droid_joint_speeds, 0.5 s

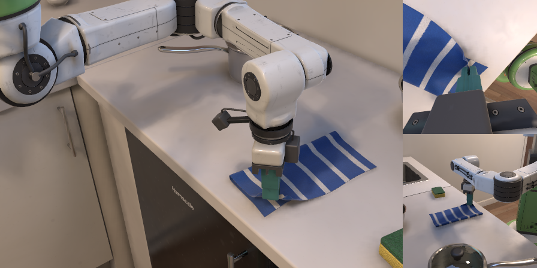R joints 31 87 93 110 -86 -89 -46, 356 -410 32, 0 0 -100, -100 8 0, 2. Torso joints 397. Camera -340 -459 644, 80 19 -57, 18 -98 -8

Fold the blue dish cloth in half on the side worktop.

[0.00, -0.03, 0.03, 0.01, 0.04, 0.02, 0.01, 0.98, 0.000]
